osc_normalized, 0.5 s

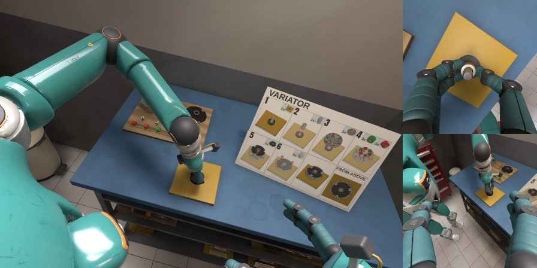R 403 -97 330, -25 83 -50, 97 25 -5, 126, tips 0 -75 146, 12 74 147, -12 74 147. L 446 183 53, 27 -3 -96, -13 -99 -1, 14, tips 0 15 145, 12 -16 146, -12 -15 146. Base. Camera 217 -133 687, 37 55 -75, 90 -41 14

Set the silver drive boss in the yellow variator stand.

[0.000, 0.000, 0.000, 0.000, 0.000, 0.000, -1.00, 0.000, 0.000, 0.000, 0.000, 0.000, 0.000, 0.000, 0.000, 0.000, -0.002, -0.001, 0.019, 0.000, 0.000, 0.000, 0.42, 0.000, 0.195, 0.045, 0.000, -0.177, 0.030, 0.000, -0.174, 0.028, 0.000, 0.000, 0.000]
